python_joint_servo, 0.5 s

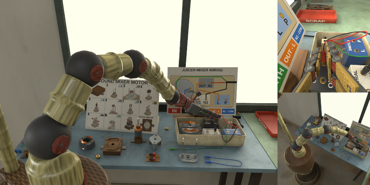R joints 0 45 46 45 -98 44 -53, 893 -184 101, 57 -68 -46, -76 -65 3, 10. Torso joints 254. Base. Camera -227 -553 792, 70 57 -44, 63 -78 -2
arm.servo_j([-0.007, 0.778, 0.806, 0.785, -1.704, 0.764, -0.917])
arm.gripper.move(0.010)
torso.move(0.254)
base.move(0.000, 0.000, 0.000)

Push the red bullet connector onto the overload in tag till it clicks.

arm.servo_j([-0.019, 0.758, 0.821, 0.808, -1.695, 0.767, -0.908])
arm.gripper.move(0.000)
